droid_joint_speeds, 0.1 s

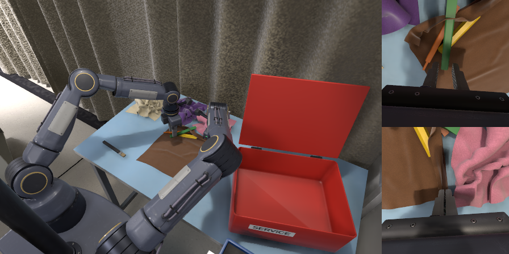R joints 9 61 28 63 -46 58 -64, 653 -136 30, 17 13 -98, 98 0 17, 1. L joints -8 61 22 64 -40 70 8, 582 32 51, 0 0 -100, -52 -86 0, 26. Torso joints 516. Base. Camera -18 -448 868, 59 37 -72, 54 -84 0

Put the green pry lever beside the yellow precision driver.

[0.00, 0.00, 0.00, 0.00, 0.00, 0.00, 0.00, 1.00, 0.01, 0.04, -0.02, 0.03, -0.02, -0.07, 0.01, 0.77, 0.000, 0.000, 0.000, 0.00]
